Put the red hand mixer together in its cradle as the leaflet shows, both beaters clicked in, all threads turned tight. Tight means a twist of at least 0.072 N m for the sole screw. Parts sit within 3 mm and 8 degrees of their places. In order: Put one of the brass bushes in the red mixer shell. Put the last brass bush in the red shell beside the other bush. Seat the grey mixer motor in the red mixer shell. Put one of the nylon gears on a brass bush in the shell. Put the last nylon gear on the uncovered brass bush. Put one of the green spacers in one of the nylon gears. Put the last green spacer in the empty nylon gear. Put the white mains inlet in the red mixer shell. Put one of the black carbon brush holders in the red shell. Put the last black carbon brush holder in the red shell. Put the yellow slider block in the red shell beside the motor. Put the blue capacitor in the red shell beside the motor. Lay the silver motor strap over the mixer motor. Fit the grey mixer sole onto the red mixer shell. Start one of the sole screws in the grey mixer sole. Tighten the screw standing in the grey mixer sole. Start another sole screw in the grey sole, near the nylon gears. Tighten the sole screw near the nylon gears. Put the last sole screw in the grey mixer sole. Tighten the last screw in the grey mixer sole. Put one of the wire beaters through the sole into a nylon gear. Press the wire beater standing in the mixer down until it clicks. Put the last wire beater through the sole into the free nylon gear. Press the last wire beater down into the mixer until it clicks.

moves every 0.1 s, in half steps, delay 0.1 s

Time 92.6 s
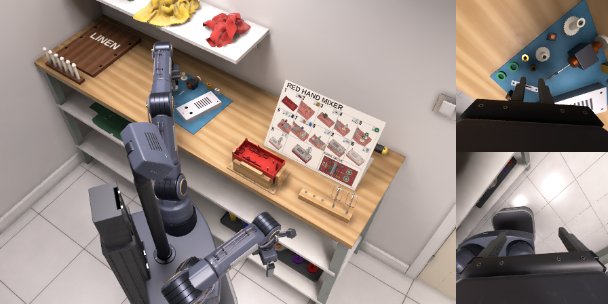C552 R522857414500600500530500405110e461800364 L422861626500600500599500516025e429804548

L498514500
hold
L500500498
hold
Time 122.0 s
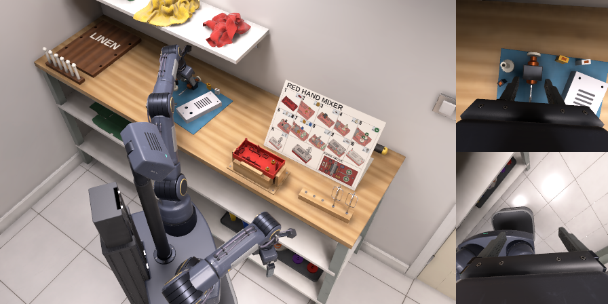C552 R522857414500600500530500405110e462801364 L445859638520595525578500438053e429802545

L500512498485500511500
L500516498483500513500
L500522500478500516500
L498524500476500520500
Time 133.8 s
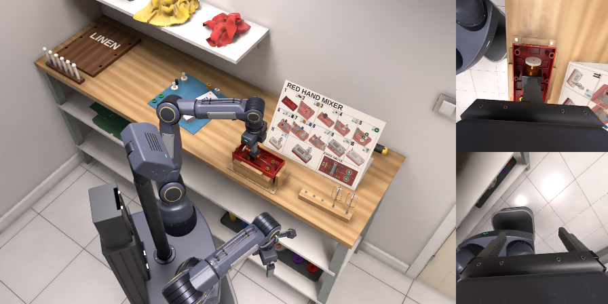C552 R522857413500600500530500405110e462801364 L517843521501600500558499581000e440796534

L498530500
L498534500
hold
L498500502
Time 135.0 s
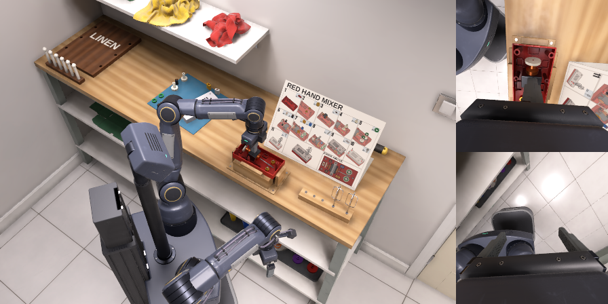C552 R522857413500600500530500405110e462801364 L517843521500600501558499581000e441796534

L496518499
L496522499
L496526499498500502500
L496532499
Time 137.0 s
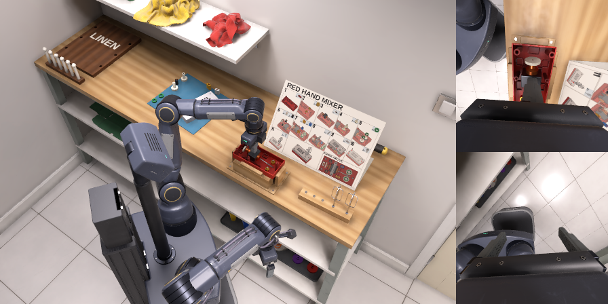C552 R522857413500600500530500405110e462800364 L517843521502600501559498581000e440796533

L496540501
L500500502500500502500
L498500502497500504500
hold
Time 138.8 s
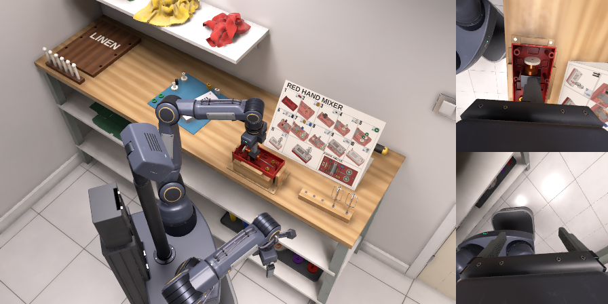C552 R522857413500600500530500405110e462800364 L517843521502600502558498581000e440796533

hold
hold
hold
hold
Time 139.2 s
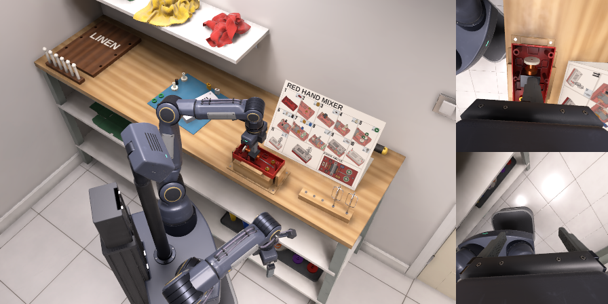C552 R522857413500600500530500405110e462801364 L517843521501600501559498581000e440796533

L494496499497500504500
L496492497499500504517
L503494495505498503500
L508498489511500506539
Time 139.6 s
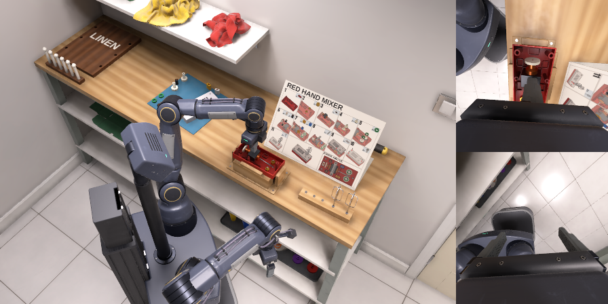C552 R522857413500600500530500405110e462801364 L517842521499600502558499581004e442797533

L511500486517500508500
L513502484519500508537
L511502486517500508500
L508502489513500507500
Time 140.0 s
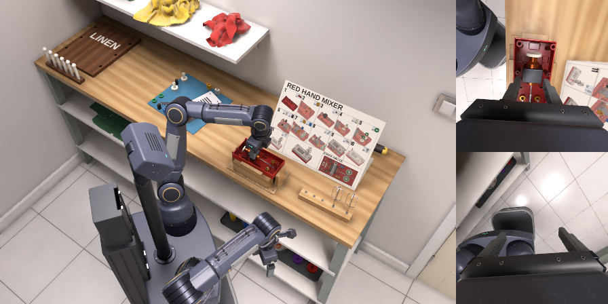C552 R522857413500600500530500405110e462801364 L520843518493599514559493581055e450797532

L503502495507500504500
L500500498
hold
hold
L498508502
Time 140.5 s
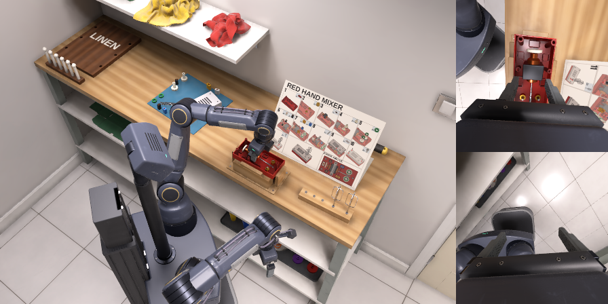C552 R522857413500600500530500405110e462801364 L521843517491598518559491580055e453798531

L497516504
L497520505498498498500
L495522505
L495518503
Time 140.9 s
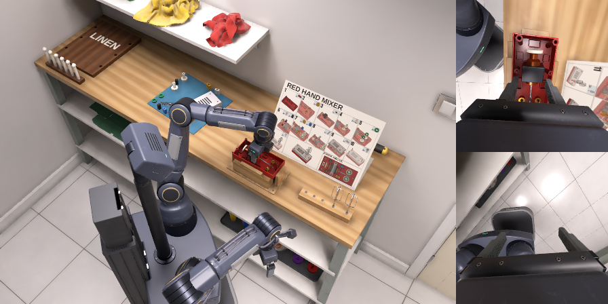C552 R522857413500600500530500405110e462801364 L521847518492598517558491581055e451798532

L498514502
L498508502
hold
L498500500498500498500
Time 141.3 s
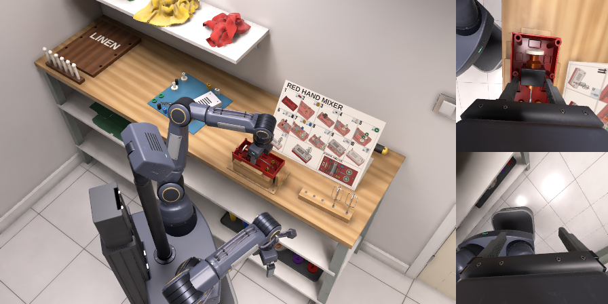C552 R522857413500600500530500405110e462801364 L521849518492598517558491581055e451798532

L498500500498500498460
L498498500500500500460
L498498500500500500460
L498498500500500500460
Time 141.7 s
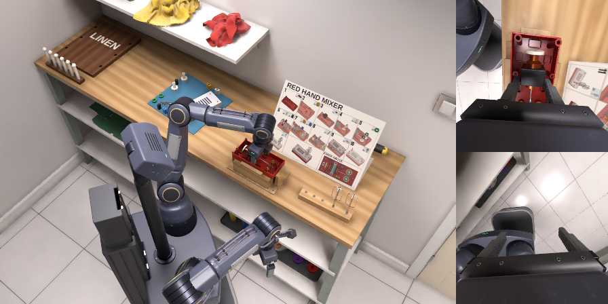C552 R522857413500600500530500405110e462801364 L521849518492598516558491581044e451798532

L498498500500500500490
L498500500500500500490
L498500502500500500490
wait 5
L498498502496500497500
L498496502493500496500
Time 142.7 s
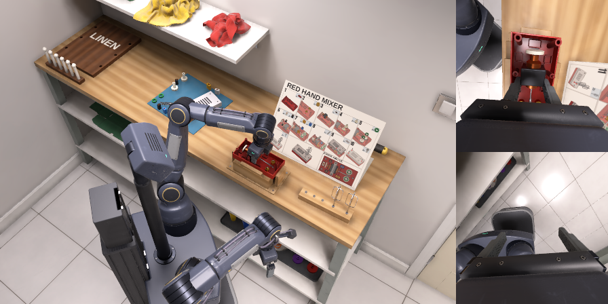C552 R522857413500600500530500405110e462801364 L521849518493599516558491581044e450798532

L498496502491500496500
L498496502490500498500
L498496500490502498500
L498494500491502496500
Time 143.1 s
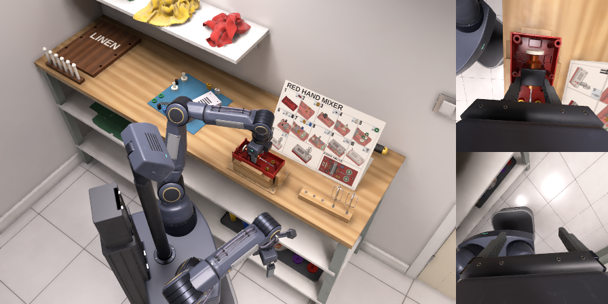C552 R522857413500600500530500405110e462801364 L521849518494599509558496581044e448797533

L498494500491502496500
L498494500491502496500
hold
L498496500498500500500
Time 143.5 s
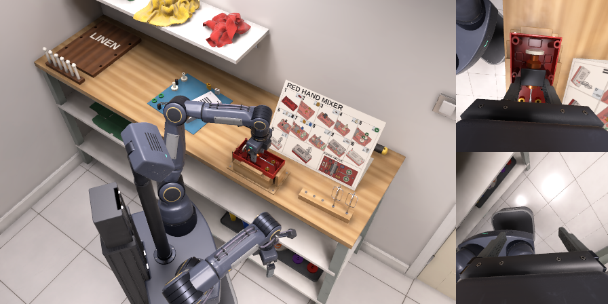C552 R522857413500600500530500405110e462801364 L521848518497600503559499581044e446797534

hold
hold
L498498500498500498500
L498498502
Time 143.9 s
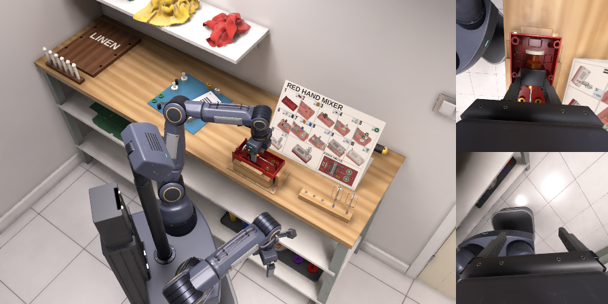C552 R522857413500600500530500405110e462801364 L521848518497600502559500581044e446797534

L498498502496500497500
L498500502497500495500
L498504502
L498506502
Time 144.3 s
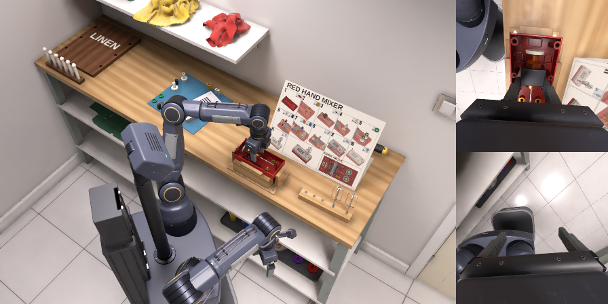C552 R522857413500600500530500405110e462801364 L521848518500600500559500581044e444797534

L498506500
L498508500
L498508502
L498508502
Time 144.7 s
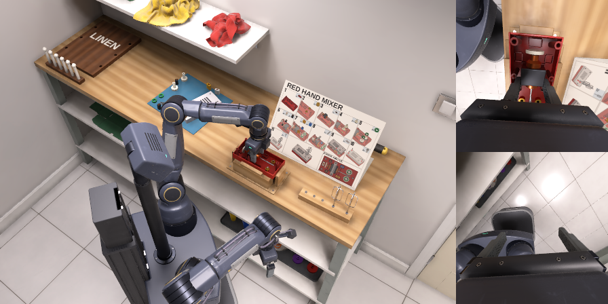C552 R522857413500600500530500405110e462801364 L521849518500600501559500581044e444797534

L498508502
hold
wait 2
L498502502500500500510
L498498502500500500505
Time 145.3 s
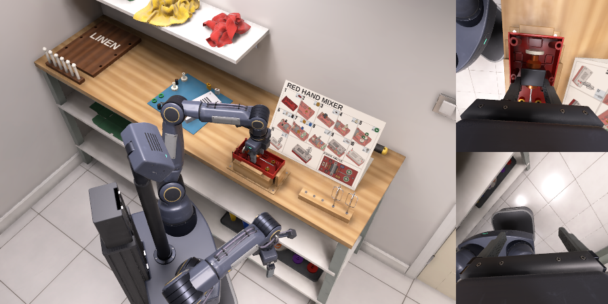C552 R522857413500600500530500405110e462801364 L521850518500600500559500581044e444797534

L498486502
L498472500
L496468497
L498472500
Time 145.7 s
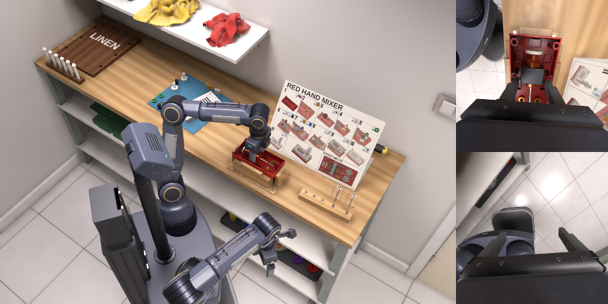C552 R522857413500600500530500405110e462801364 L520846519500600500559500581049e444797533

L498484500
hold
hold
L498500500500500500460
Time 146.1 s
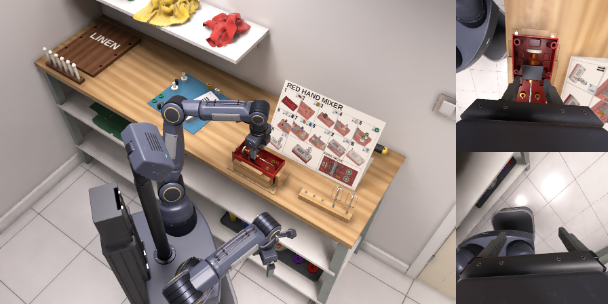C552 R522857413500600500530500405110e462801364 L520843518500600500559500581049e445797533

L498498500500500500460
L498498500500500500460
L498500500500500500460
L498500500500500500473
hold
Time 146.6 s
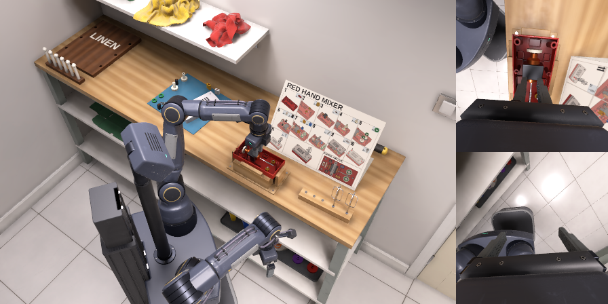C552 R522857413500600500530500405110e462801364 L520843518500600500559500581008e445797533

hold
hold
L496498501
L491498506
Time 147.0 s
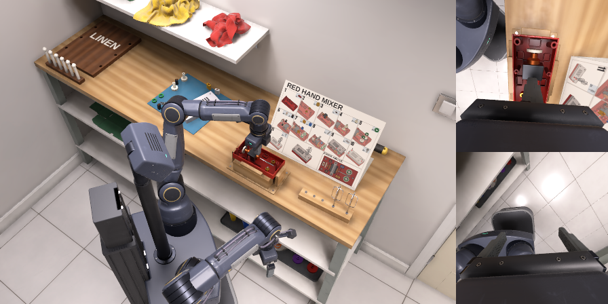C552 R522857413500600500530500405110e462801364 L520843518500600500559500581000e445797533

L483498511
L482500511
L482500511
hold
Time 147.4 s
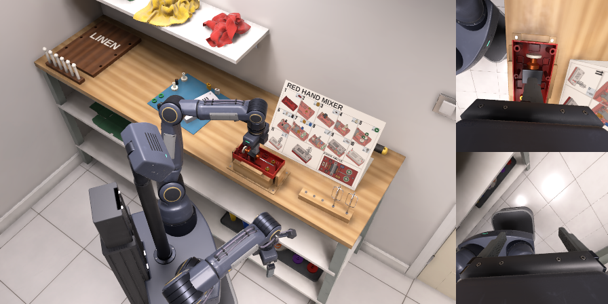C552 R522857413500600500530500405110e462801364 L518843520500600500559500581000e441796533

L496498501498500500500
hold
hold
hold
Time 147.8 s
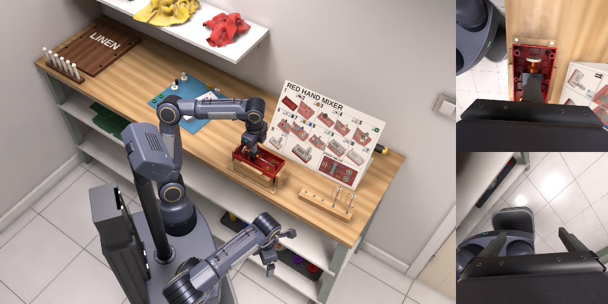C552 R522857413500600500530500405110e462801364 L517843521500600500559500581000e440796533

L498502500
L498506500
L498510502
L498510500
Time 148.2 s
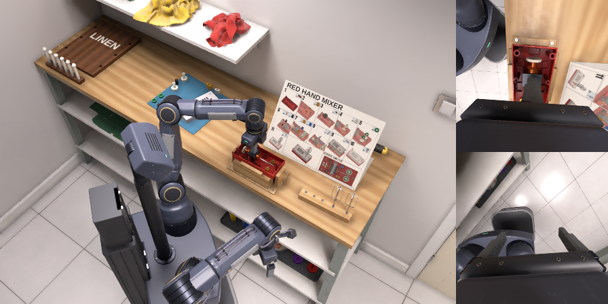C552 R522857413500600500530500405110e462801364 L517845521500600500559500581000e440796533

L498508500
L498512500
L498516500
L498520500
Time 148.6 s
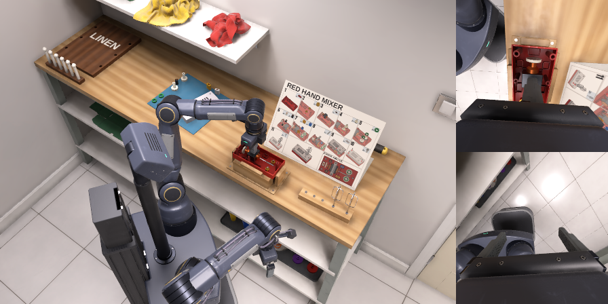C552 R522857413500600500530500405110e462801364 L517845521501600500559500581000e440796533

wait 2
L498508500
L498496500
L498480502
L493464505500502500500
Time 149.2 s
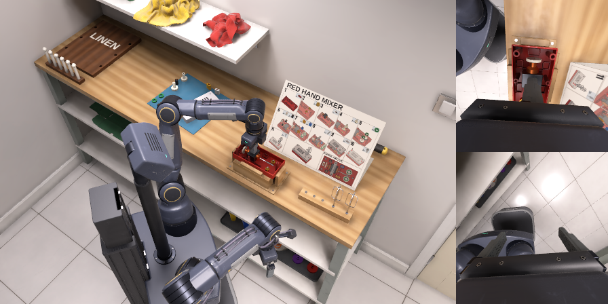C552 R522857413500600500530500405110e462801364 L517844521500600500559500581000e440796533

L477460524502506500500
L457462548502508502500
L440470574502512502500
L429480588504518503510
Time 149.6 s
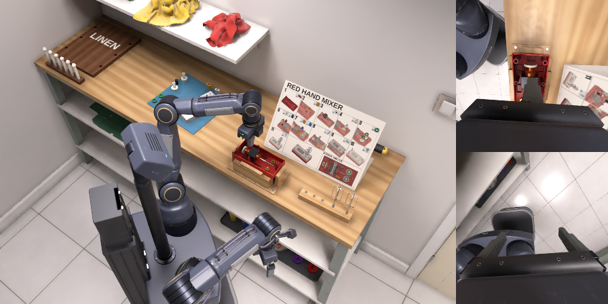C552 R522857413500600500530500405110e462801364 L511836528499600500562500578000e434795532

L422490594505522505507
L422494594505522505514
L421498596505524505500
L424502591507526506521
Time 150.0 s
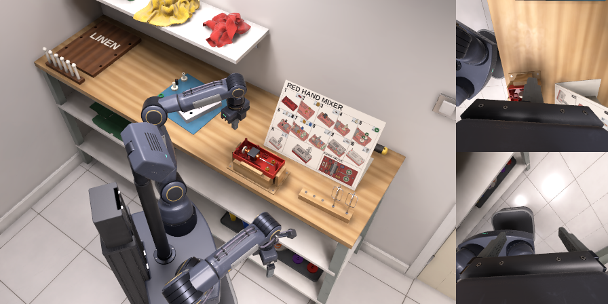C552 R522857413500600500530500405110e462801364 L494834549496600504574500567000e422795528

L424504593507526506500
L424506593507528506511
L423508597509530504500
L426508593509528504500
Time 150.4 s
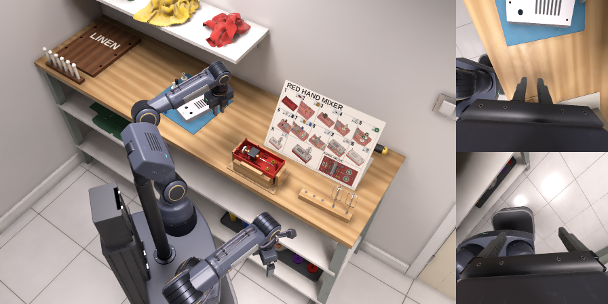C552 R522857413500600500530500405110e462801364 L478835570494599510586500550022e416794523

L426510591507528504500
L426512593509530504500
L426512595509530504500
L426514595509528504500
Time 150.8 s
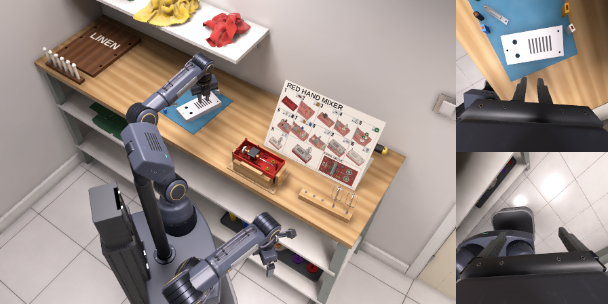C552 R522857413500600500530500405110e462801364 L461838591495598517595500531022e416794522

L428516594508526502500
L428518594508526502500
L430520592508526502500
L430524592508524500500
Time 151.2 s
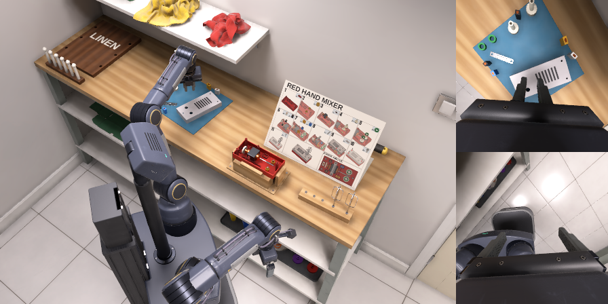C552 R522857414500600500530500405110e462801363 L445842611497597523599500511022e421794526

L430528592508522500500
L433530586508518500500
L442534576506516499500
L455536560504512501500
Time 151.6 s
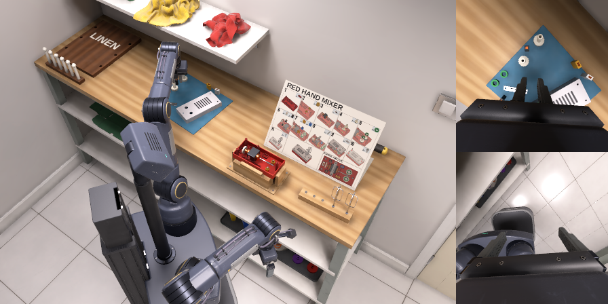C552 R522857414500600500530500405110e462801363 L430848631501596528600500496022e430798538

L474534536504506501500e504516531
L489528514e496506511
L498514502e498500502
L500504500500502500500
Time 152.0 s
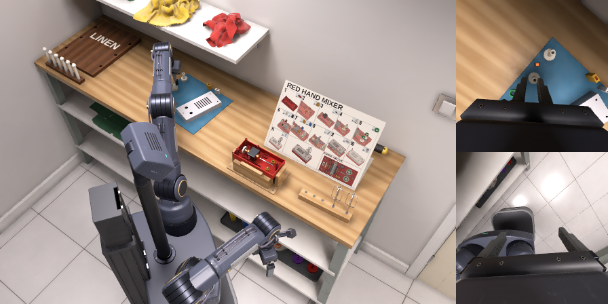C552 R522857414500600500530500405110e462801364 L425855638502596529600500492022e430800542

L500498498
hold
hold
hold
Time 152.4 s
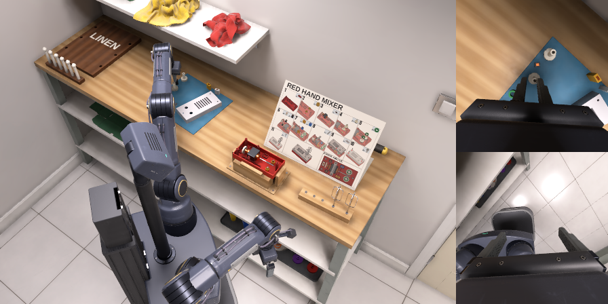C552 R522857414500600500530500405110e462801364 L425855638502596529600500491022e430800543

hold
L502498498
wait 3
L502504502
L505508505
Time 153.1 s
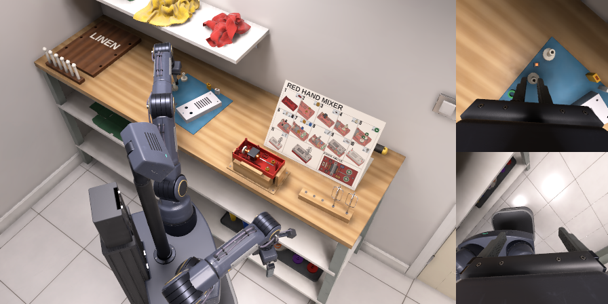C552 R522857414500600500530500405110e462801364 L426855638502596529600500491022e430801543

L507512506
L505514503
L502518500
L500522498
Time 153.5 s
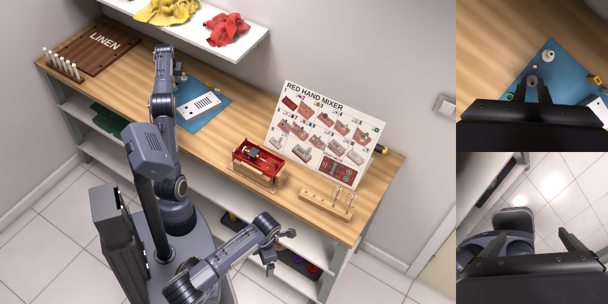C552 R522857414500600500530500405110e462801364 L427858639502596529600500491022e431801544

L500522498
L500516498
L498510498
L498502498
